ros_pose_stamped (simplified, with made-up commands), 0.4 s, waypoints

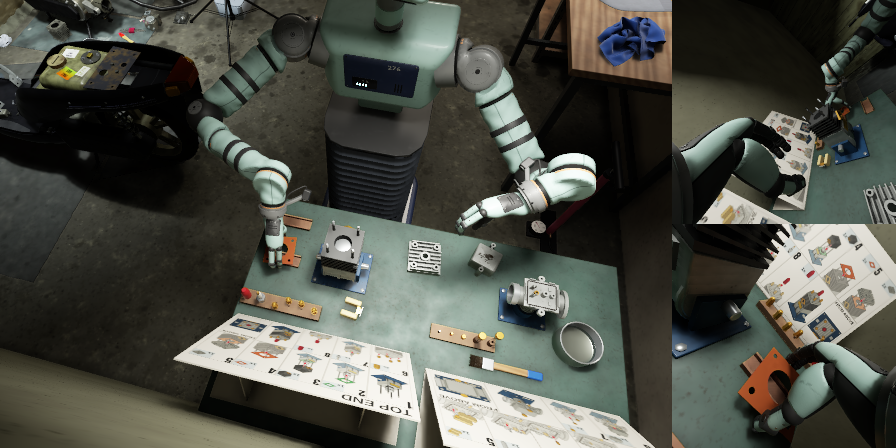R 568 -154 33, 0 0 -100, 99 14 0, 71, tips 13 -3 104, 18 81 105, 4 80 105. L 509 259 240, 23 -37 -90, -49 76 -44, 34, tips 12 -16 104, 17 -62 105, 3 -62 105. Base. Camera 933 93 969, -45 -12 -89, -24 97 -1
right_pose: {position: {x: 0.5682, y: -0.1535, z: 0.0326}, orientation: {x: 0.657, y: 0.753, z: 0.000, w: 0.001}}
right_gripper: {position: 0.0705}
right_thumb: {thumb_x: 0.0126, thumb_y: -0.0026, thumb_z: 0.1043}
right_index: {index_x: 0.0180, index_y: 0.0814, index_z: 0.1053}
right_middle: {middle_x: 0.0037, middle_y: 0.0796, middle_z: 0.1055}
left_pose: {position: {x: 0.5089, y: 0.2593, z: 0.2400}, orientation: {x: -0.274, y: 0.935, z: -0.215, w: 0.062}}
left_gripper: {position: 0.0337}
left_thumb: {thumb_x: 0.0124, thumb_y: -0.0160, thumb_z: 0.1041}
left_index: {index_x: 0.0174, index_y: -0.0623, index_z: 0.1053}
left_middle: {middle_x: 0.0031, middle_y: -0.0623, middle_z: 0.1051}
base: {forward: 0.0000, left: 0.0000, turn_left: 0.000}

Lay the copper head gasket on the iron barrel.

right_pose: {position: {x: 0.5704, y: -0.0999, z: 0.1667}, orientation: {x: 0.678, y: 0.735, z: -0.010, w: -0.012}}
right_gripper: {position: 0.0554}
right_thumb: {thumb_x: 0.0128, thumb_y: 0.0028, thumb_z: 0.1050}
right_index: {index_x: 0.0179, index_y: 0.0772, index_z: 0.1052}
right_middle: {middle_x: 0.0036, middle_y: 0.0793, middle_z: 0.1055}
left_pose: {position: {x: 0.5080, y: 0.2596, z: 0.2404}, orientation: {x: -0.274, y: 0.935, z: -0.215, w: 0.062}}
left_gripper: {position: 0.0336}
left_thumb: {thumb_x: 0.0125, thumb_y: -0.0153, thumb_z: 0.1046}
left_index: {index_x: 0.0174, index_y: -0.0621, index_z: 0.1053}
left_middle: {middle_x: 0.0029, middle_y: -0.0632, middle_z: 0.1051}
